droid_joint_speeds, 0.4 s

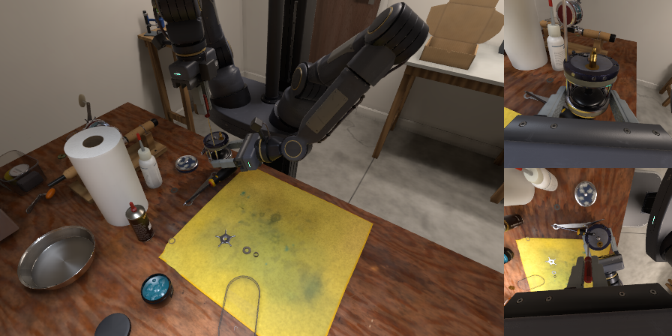R joints -48 42 -12 63 -2 86 -59, 446 91 242, -3 10 -99, -99 -14 2, 11. L joints 42 34 27 125 65 41 28, 413 99 72, 30 -89 -34, -95 -32 0, 69. Torso joints 528. Base. Camera 863 514 594, -60 -41 -69, -56 83 0

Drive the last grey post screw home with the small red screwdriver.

[-0.26, 0.05, -0.49, 0.01, 0.31, 0.01, 2.07, 1.00, 0.00, 0.00, 0.00, 0.00, 0.00, 0.00, 0.00, 0.46, 0.001, 0.000, 0.000, 0.000]
